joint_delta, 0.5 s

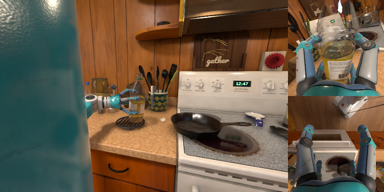R joints 98 20 -67 82 98 -97 -8, 418 30 1192, 0 0 -100, 0 100 0, 126, tips 0 -73 123, 72 0 123, 0 72 123, -72 0 123. L joints -6 28 53 86 -74 66 -140, 381 630 1078, 97 -24 0, -21 -88 42, 101, tips 0 62 124, 53 0 124, 0 -52 124, -62 0 124. Torso joints 580. Camera 123 82 1229, 49 85 -20, 87 -50 0

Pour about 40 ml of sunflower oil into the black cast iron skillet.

R499502500502500500501500 L587460430511351323373485t500482502i475497498m501526498r525497501
